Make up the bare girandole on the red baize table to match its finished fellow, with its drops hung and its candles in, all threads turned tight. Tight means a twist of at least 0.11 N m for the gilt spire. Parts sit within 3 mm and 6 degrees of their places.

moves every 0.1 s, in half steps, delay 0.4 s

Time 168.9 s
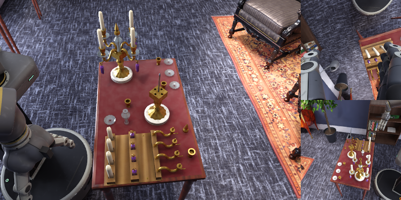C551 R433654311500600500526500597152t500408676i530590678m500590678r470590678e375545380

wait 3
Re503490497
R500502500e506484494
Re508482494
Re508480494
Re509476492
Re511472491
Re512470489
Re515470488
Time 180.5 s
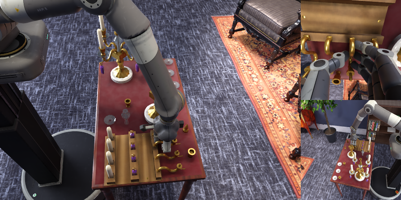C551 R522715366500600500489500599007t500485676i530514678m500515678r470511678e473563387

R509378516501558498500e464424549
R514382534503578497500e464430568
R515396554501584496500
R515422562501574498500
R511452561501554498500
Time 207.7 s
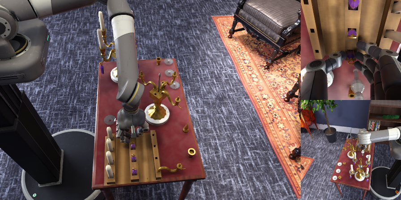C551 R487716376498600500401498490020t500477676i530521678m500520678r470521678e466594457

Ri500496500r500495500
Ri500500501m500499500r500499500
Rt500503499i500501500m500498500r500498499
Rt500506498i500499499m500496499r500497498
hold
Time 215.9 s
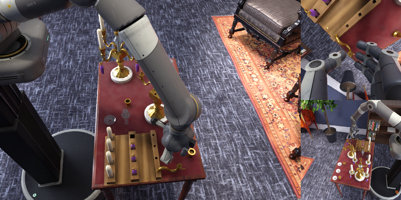C551 R528696344501600501551499586022t500476676i530522678m500521678r470521678e469557382

R499550497498482499500
R500536500
R500520500
R500506500
hold
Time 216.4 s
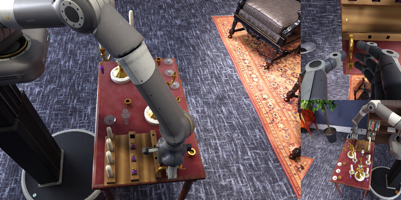C551 R525710338500600500490500600022t500476676i530522678m500521678r470521678e468566370

hold
R500502500t500501500m500499500
R500508500t500505500i500496500m500495500r500496500
R499514502
R499514502i500496500r500496500
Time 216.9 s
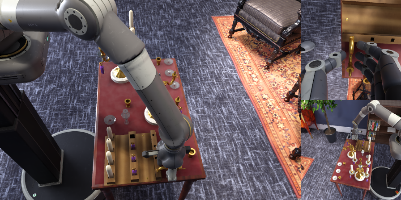C551 R525714338500600500489500599022t500476676i530522678m500521678r470521678e469569369

R500510500i500499500m500499500r500499500
Rt500506498i500497499m500497499r500497499
Rt500502500i500499500m500499500r500499500
Rt500505498i500498499m500497499r500498499
Rt500510496i500495499m500494498r500495499
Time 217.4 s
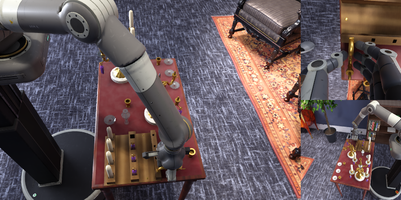C551 R525717338500600500489500599013t500481676i530518678m500517678r470518678e470571369

Rt500515493i500493497m500491496r500492497
Rm500491497
Ri500494498m500489496
Rr500496499
Rt500512495
hold
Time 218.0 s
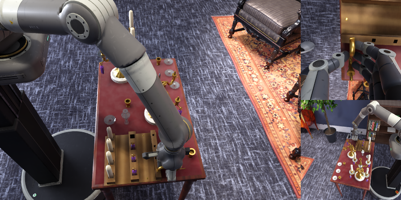C551 R525717338500600500490500599007t500485674i530515677m500516678r470513677e470572369

hold
R500486500
R500470500
R497456501500502500500
R496448505500508500500
R492434523503532499500
R488424549503558499500
R477426573502580501500
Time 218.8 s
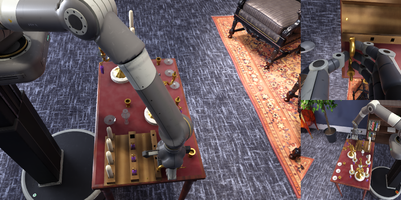C551 R525713338500600500490500599006t500486674i530514677m500515678r470513677e469569369

R470434587502596501500e489426595
R470442589501602498500e486434603
R471448585501602498500e482444602
R468452582503602499500e478452602
R468452580501600498500
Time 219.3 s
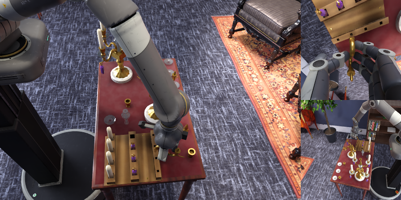C551 R521695351502600501540499592006t500486674i530514677m500515678r470513677e465552380

R469452578500596500500
R470452574500590500500
R473454573498586499500
R473458578498582499500
R476468576499572502500
